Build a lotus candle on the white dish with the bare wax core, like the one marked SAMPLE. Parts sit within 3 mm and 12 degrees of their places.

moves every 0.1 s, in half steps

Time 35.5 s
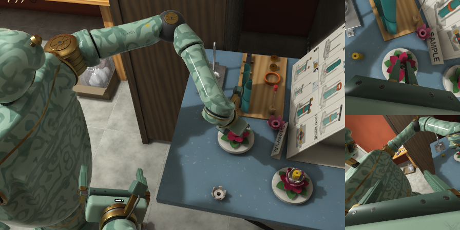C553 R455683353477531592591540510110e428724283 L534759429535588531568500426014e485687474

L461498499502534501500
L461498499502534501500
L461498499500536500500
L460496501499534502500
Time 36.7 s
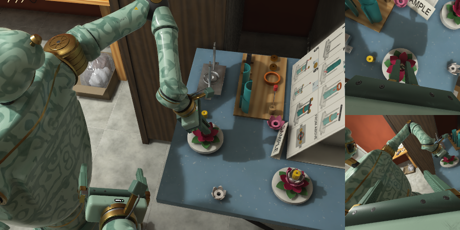C553 R455683353477531592591540510110e427723283 L510759428547588499498500400014e472686496

L470498499500528500500e478498527
L482500500500522500500
L487504500500514500500
L487506500
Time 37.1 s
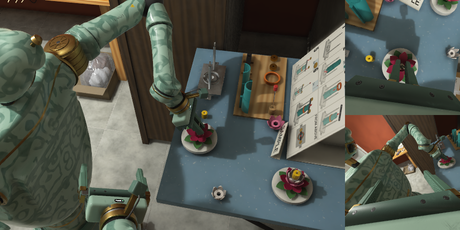C553 R455683353477531592591540509110e428724283 L506760428547588491481500402014e468686501

L489508499
L496508500
L497506501
L497504501
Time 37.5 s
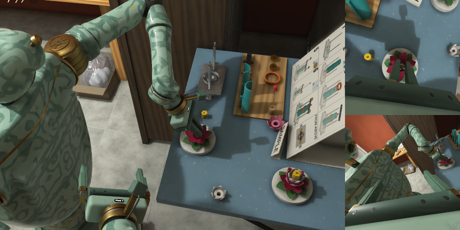C553 R455683353477531592591540510110e428724283 L505762428547588491480500402014e468687500

L497502501
L497502501501500503500
hold
hold
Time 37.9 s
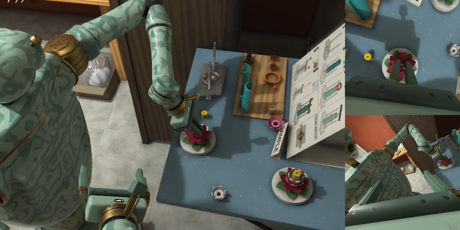C553 R455683353477531592591540510110e428724283 L505762428546588491480500402014e468687500

L497504501500500500515
hold
hold
hold
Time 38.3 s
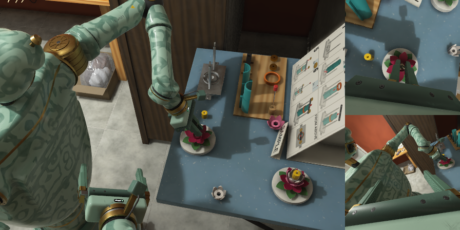C553 R455683353477531592591540510110e428724283 L505762428547588491480500402014e468687500

hold
hold
L500496500
L500480500
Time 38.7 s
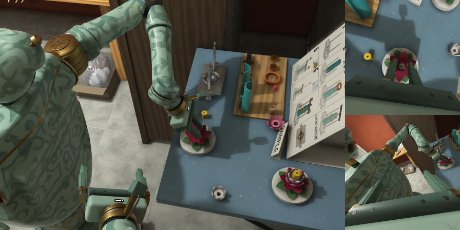C553 R455683353477531592591540509110e428724283 L504762428546588491480500402029e468687500

L502460501
L519442502502502501500
L543438503504504500500
L573464506512512499500
